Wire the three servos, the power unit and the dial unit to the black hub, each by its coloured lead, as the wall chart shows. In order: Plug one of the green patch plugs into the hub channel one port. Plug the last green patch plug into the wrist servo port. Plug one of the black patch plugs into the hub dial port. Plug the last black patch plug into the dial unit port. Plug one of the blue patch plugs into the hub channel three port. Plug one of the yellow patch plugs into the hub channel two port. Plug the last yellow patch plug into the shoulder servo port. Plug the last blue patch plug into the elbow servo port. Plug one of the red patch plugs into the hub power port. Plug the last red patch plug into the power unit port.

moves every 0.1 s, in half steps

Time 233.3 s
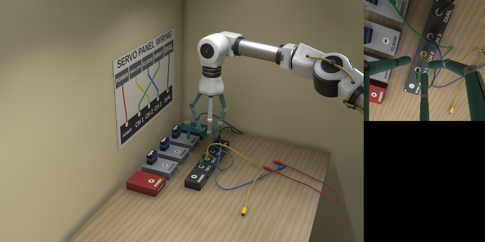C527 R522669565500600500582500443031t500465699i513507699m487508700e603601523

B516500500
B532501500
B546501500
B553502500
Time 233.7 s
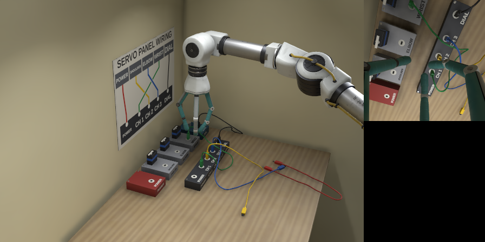C527 R508669568500600500583500443031t500465699i513507699m487508700e591601525

B554502500
B548502500
B536501500
R508494497 B519500500
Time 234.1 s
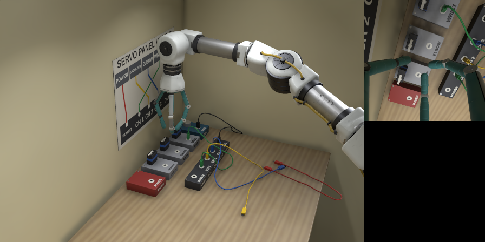C527 R491669572501600500582499443031t500465699i513507699m487508700e573601529

hold
hold
hold
hold
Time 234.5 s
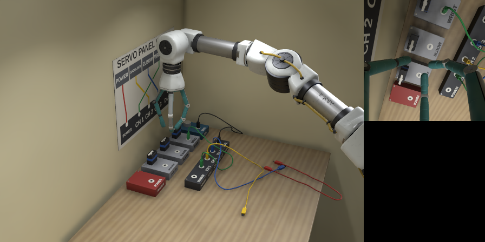C527 R491669572500600500582500443031t500465699i513507699m487508700e571601530

hold
hold
hold
hold
R526502468500480500500
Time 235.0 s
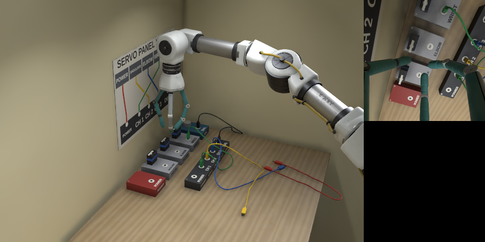C527 R491669572500600500582500443031t500465699i513507699m487508700e571601530

R551508441500460500500
R573514414501438502500
R589516395500424503500
R595522383498412501500
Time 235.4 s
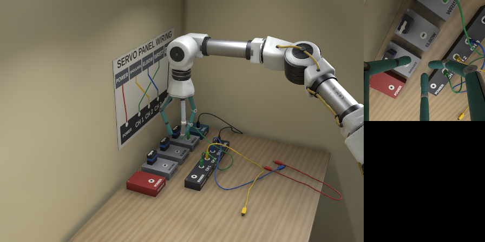C527 R500671561500600501595501468031t500465699i513507699m487508700e588596536

R601522377497404500500e615524542
R604522375497400500500e607538538
R604522375497398500500e599550534
R605522376499396498500
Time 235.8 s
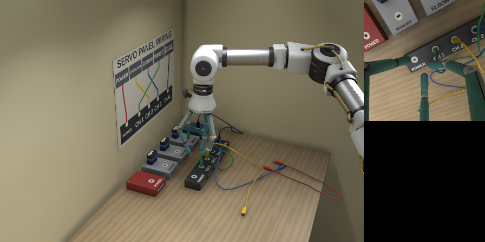C527 R516675542499600500598501521031t500465699i513507699m487508700e607600542

R605522376499396498500
R605522376499398498500
R607524375497402500500
R603530380497406500500
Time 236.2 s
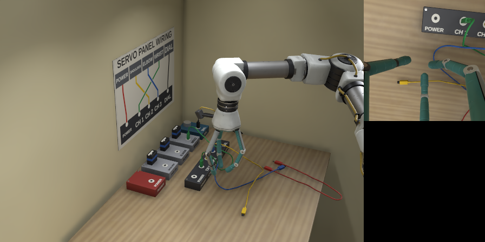C527 R530678525499600500575501566031t500465699i513507699m487508700e620609545

R596542390499416498500
R580558409499432498500
R552578439499458498500
R526578468
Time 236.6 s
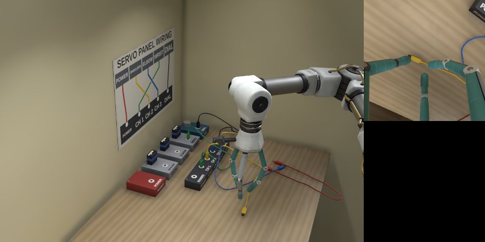C527 R546688507499600499536501593031t500465699i513507699m487508700e626618547

R511556487
R504528495499498498500
hold
hold
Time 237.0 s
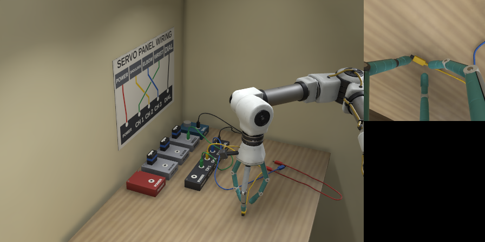C527 R547695505500600499533502594031t500465699i513507699m487508700e627619547

hold
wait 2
R499496498
R497496500
hold
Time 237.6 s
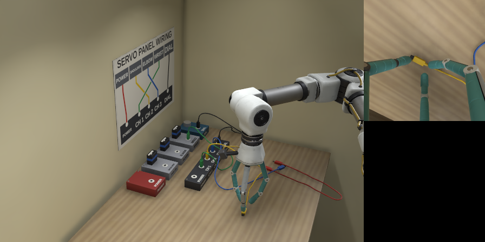C527 R547695505500600498533502594031t500465699i513507699m487508700e626619547

hold
hold
R502510499501498502500
R502520499501496502500
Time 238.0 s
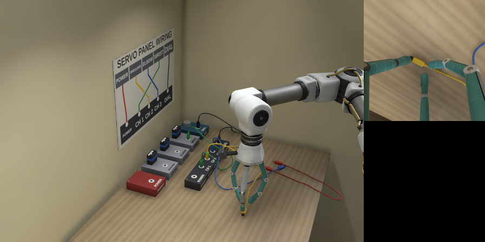C527 R547696506499600499533502594031t500465699i513507699m487508700e626619547

R503528500
R503524500500496500500
R502520499
R500514497
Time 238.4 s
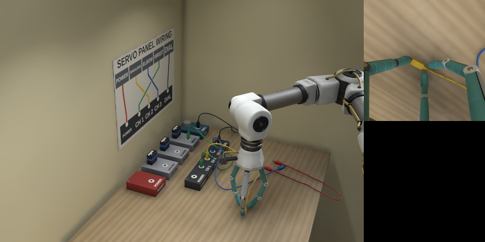C527 R547700506499600498531502595031t500465699i513507699m487508700e626620547

hold
R502504499
hold
hold
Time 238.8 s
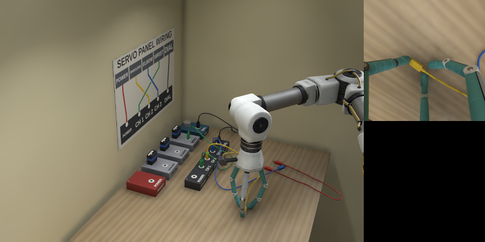C527 R547701506499600498531502595032t500464699i513507699m487508700e626620547

Rt500502500
Ri492496500m511493499
Rt500503501m511493500
hold
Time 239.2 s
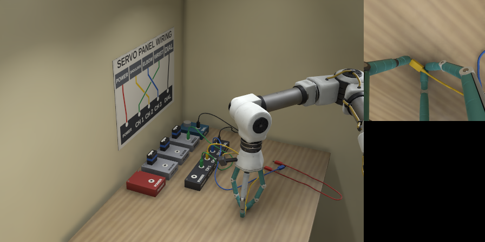C527 R547701506499600498531502595019t500465700i507504700m496502700e626620547

Rt500503500
Ri499499500
Rt500502499
Rt500501498
Ri498499499
Rt500500499i497499499
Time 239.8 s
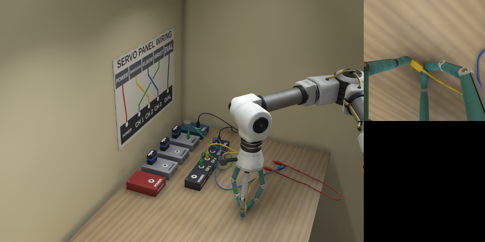C527 R547701506499600498531502595019t500465698i507503700m496502700e626620547

Ri496499499
Rt500500501i498499499
Rt500501503i499500500
hold
